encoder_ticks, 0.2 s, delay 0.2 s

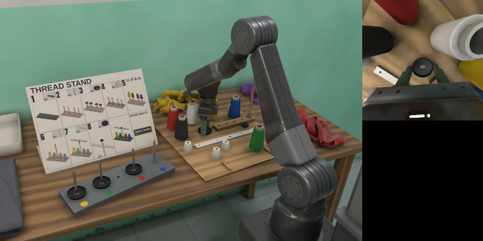R joints -9 45 79 0 56 -41, 605 19 25, 0 0 -100, 76 -65 0, 57. Torso joints 357. Base. Camera -488 649 777, 78 -37 -50, -41 -91 3
1947,2565,2946,2048,2681,1583,57,357,0,0,2048

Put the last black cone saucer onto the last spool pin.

1940,2505,2921,2048,2766,1590,54,357,0,0,2048
